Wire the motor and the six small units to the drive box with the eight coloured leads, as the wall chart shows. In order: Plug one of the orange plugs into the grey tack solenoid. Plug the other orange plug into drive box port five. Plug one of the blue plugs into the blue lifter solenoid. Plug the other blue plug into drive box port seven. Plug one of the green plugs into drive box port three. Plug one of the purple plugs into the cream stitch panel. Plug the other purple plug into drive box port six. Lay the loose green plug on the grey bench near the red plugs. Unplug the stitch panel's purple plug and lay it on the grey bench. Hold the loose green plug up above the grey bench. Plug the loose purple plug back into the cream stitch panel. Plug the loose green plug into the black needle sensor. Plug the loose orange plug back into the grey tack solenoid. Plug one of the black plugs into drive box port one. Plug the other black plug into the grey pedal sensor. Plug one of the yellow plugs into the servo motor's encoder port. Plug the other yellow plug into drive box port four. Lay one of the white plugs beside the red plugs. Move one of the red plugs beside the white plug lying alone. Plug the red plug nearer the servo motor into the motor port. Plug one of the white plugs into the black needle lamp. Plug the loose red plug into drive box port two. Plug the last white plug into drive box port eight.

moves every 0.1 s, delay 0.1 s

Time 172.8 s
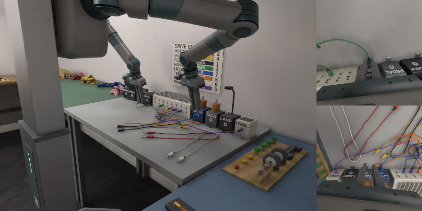C516 R549587531520597512447500585022e568484454 L472606637518597516434500575013e405477640

L506498502e500508499
L505499503e499510499
R499500499 L504500503e499510499
L504499503e496509500
L504499503e499510499
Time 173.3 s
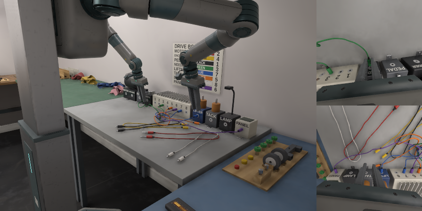C516 R549587531520597512447500585022e568484454 L475606638518597516433500575013e404480640

L505499504e499510499
L506499504e498509499
L507499505e498509499
L506499505e498509499
L507499506e498508499
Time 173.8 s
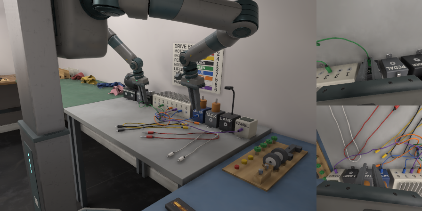C516 R548587531520597512447500585022e568484454 L476606639518597516433500575013e402483640

L508499507e498509499
L509499507e501510498
hold
L500500500500500500500
L500499500500500499500
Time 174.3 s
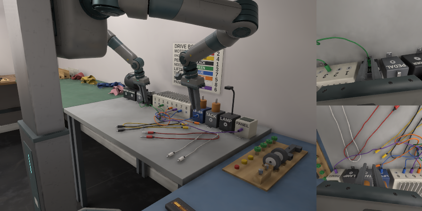C516 R548587531520597512447500585022e568484454 L477606640517597516433500575013e401486640

hold
hold
hold
L501499500
hold
R500500501500505502500 L501499500501500499500
